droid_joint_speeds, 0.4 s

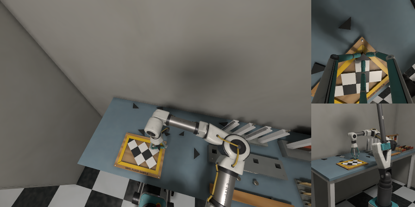R joints 122 17 -98 100 -73 92 67, 468 35 38, -5 -13 -99, -96 -25 8, 20, tips 0 -15 199, 15 9 200, -15 9 200. Torso joints 162. Base. Camera 279 12 861, 54 13 -83, 23 -97 0

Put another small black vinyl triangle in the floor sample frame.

[-0.02, -0.01, -0.01, -0.01, -0.02, -0.02, 0.01, 0.97, 0.000, 0.000, 0.000, 0.000, 0.000, 0.000, 0.000, 0.000, 0.000, 0.000, 0.000, 0.000, 0.000]
